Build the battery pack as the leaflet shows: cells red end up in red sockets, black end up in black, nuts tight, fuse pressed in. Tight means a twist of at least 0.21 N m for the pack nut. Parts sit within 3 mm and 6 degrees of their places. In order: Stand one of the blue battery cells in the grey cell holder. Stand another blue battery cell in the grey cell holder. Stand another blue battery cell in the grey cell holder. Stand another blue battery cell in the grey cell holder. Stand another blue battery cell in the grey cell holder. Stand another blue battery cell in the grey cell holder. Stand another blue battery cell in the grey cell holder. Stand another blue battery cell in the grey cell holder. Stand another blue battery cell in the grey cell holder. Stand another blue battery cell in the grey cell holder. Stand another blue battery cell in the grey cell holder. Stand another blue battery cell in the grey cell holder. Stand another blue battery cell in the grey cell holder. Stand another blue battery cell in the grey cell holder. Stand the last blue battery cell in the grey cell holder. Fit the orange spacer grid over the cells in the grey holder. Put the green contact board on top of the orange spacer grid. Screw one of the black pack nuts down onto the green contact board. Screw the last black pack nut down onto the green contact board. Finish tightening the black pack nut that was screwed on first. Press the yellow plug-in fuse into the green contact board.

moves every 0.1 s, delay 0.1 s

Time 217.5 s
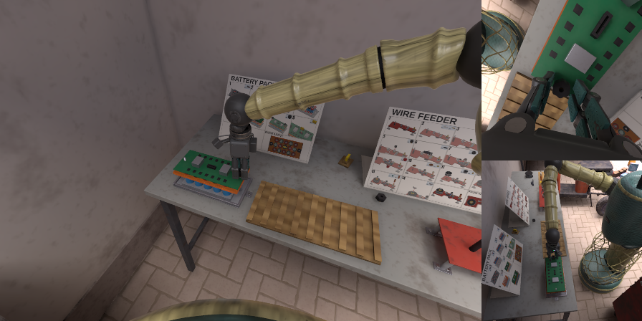C543 R499632385500600500503500600037e595523336

R500500500499447500500
R500500500499448500500e509514502
R499501499500449500500
R499500500500449500500
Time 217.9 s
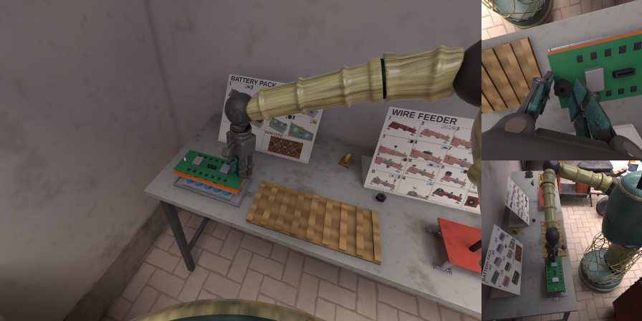C543 R499632385500600500423500564037e601532337

R499500500500449500500
R500500500500449500500
R500500499500450500500
R500500499499453500500
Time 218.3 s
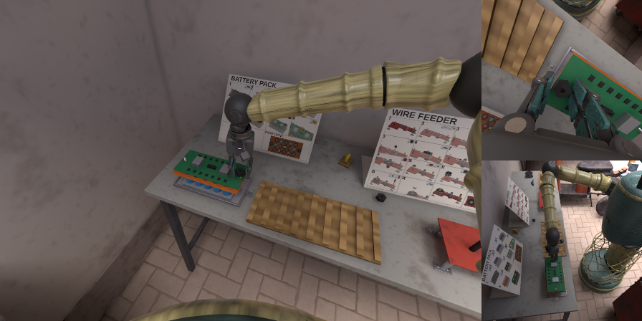C543 R499632385500600500400500502037e603536338

R499500500500471500500
R500501500500490500500
hold
hold
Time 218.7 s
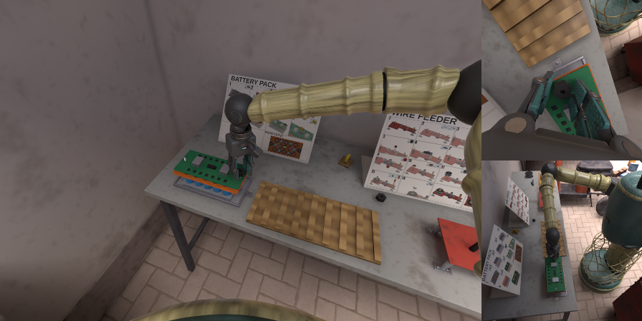C543 R499632385500600500409500458037e604540338

R499500500
R499500500500500500473
hold
hold
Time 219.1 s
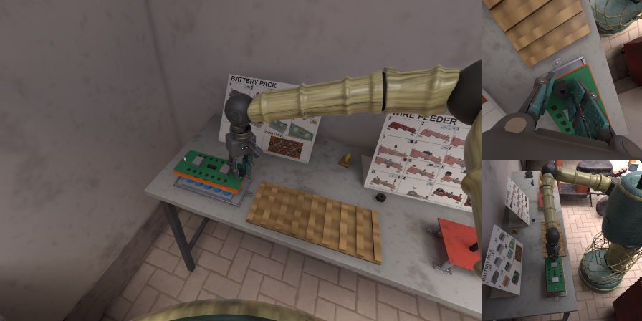C543 R499632385499600500409499458028e604540339

R500500500
R500500500500504499500
R500500500500521499500
R500500500500540500500
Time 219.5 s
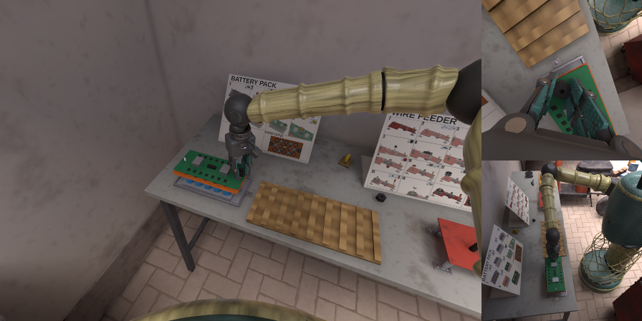C543 R499632385500600500404500471027e604539339

R501500500501549500500
R501500500501551499500
R501500500500551499500
R500500500500551500500
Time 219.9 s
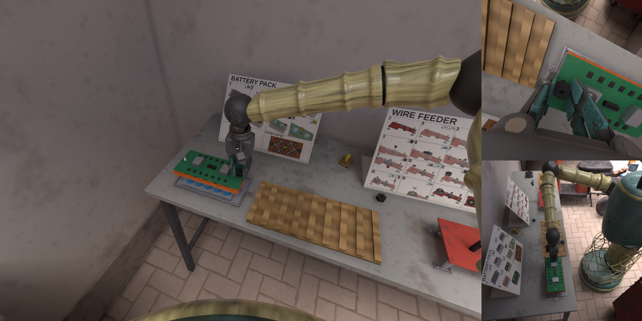C543 R499632385500600500410500544027e601534338

R500500500500551500500
R501500500500552499500
R501499500500553499500
R501499500501554500500e488479496
